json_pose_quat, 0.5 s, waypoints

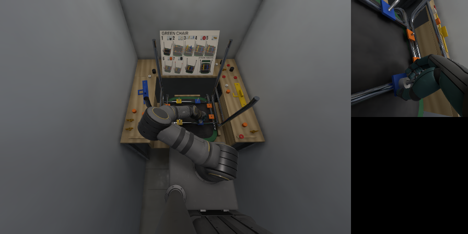R 369 -22 97, -22 -11 -97, 60 -80 -5, 36, tips 13 16 105, 20 66 105, 6 63 105. Base. Head 0 62. Camera 4 159 843, 47 0 -88, 0 -100 0
{"arm": {"position": [0.369, -0.022, 0.097], "rotation": [0.016, 0.941, 0.315, -0.120], "gripper": 0.036, "thumb": [0.013, 0.016, 0.105], "index": [0.020, 0.066, 0.105], "middle": [0.006, 0.063, 0.105]}, "base": [0.000, 0.000, 0.000], "head": [-0.002, 1.082]}

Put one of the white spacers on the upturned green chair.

{"arm": {"position": [0.374, -0.025, 0.114], "rotation": [0.015, 0.942, 0.317, -0.112], "gripper": 0.034, "index": [0.020, 0.062, 0.105], "middle": [0.006, 0.062, 0.106]}, "base": [0.000, 0.000, 0.001]}
